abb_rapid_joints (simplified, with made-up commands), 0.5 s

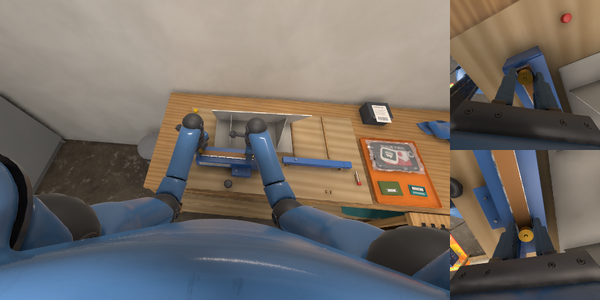R joints -19 14 83 0 -98 112, 500 -74 907, 0 0 -100, 100 -7 0, 29. L joints -7 10 88 0 -99 -117, 498 160 908, 0 0 -100, 82 -57 0, 31. Torso joints 805. Base. Camera 94 6 1711, 46 4 -89, 9 -100 0
T_ROB_R: MoveAbsJ [-18.6,13.9,83.5,0.1,-97.5,112.4], v10, fine, tool0;
T_ROB_R: g_MoveTo 29.4;
T_ROB_L: MoveAbsJ [-7.5,10.5,88.4,0.1,-98.8,-117.1], v10, fine, tool0;
T_ROB_L: g_MoveTo 31.5;
Set_torso [804.9];
Set_base [0.0,0.0,0.0];

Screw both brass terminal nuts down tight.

T_ROB_R: MoveAbsJ [-18.7,12.4,85.6,0.0,-98.0,67.1], v20, fine, tool0;
T_ROB_R: g_MoveTo 19.4;
T_ROB_L: MoveAbsJ [-7.5,10.8,87.8,0.0,-98.4,-52.9], v10, fine, tool0;
Set_base [-0.1,0.1,0.0];
